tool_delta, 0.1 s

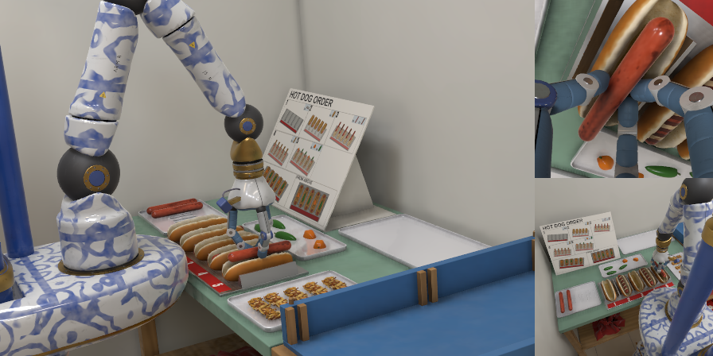R -71 553 1629, 1 100 -1, -45 1 89, 16, tips 0 -21 146, 9 10 144, -9 10 143. Base. Camera 609, -2 24 97, 100 9 0

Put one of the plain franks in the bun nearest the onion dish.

R500500501500500500501t500499500i501500500m499500500 B500500500
